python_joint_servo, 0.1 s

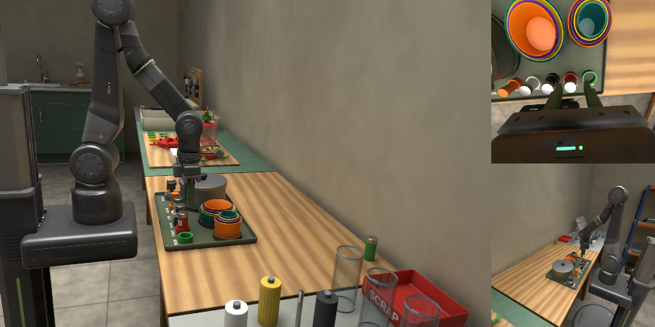R joints 11 16 122 0 41 -11, 319 -117 113, 1 0 -100, -1 -100 0, 41. Torso joints 480. Base. Camera 142 -1135 533, 31 91 -28, 95 -30 6
arm.servo_j([0.195, 0.278, 2.130, 0.001, 0.720, -0.188])
arm.gripper.move(0.041)
torso.move(0.480)
base.move(0.000, 0.000, 0.000)

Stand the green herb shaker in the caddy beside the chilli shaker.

arm.servo_j([0.241, 0.328, 1.988, 0.012, 0.794, -0.243])
arm.gripper.move(0.044)
